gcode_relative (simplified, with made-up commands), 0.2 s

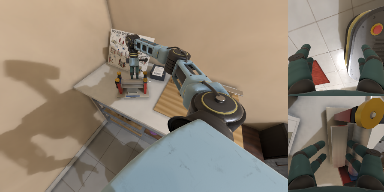R 546 -392 899, -16 16 -97, -71 67 23, 48, tips 18 -32 130, 19 33 131, -19 32 131, -19 -33 131. L 93 290 374, 0 0 -100, 0 -100 0, 112, tips 19 66 131, 19 -66 131, -19 -66 131, -19 66 131. Base. Head -44 52. Camera 106 -54 1355, 44 -43 -78, -70 -72 0

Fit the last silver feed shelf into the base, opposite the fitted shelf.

T1 G91 G1 X0.4 Y-0.3 Z3.0 A0.0 B0.0 C0.0 S49.3
T1 M100 (thumb) 0.0 -1.0 0.5
T1 M100 (middle) 0.0 1.0 0.0
